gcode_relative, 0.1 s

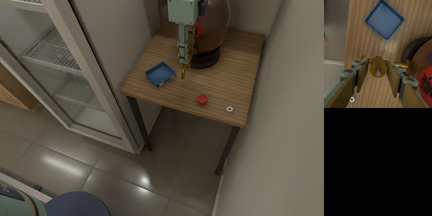R 792 -384 179, 0 0 -100, 100 0 0, 45. Base. Camera 207 -575 720, 49 28 -83, 37 -92 -9

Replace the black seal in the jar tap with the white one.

G91 G1 X0.0 Y0.0 Z0.0 A-0.3 B0.4 C-8.8 S45.3
